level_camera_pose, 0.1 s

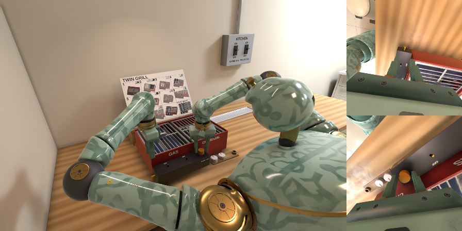R 112 505 681, 0 100 0, -100 0 -5, 39. L -108 428 567, 1 100 0, -44 0 90, 28. Base. Camera 606, -2 43 90, 100 4 0
R528626420500600500400500495039 L473607392501600500456500590028 B500500500

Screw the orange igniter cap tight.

R528623420500600500403500477035
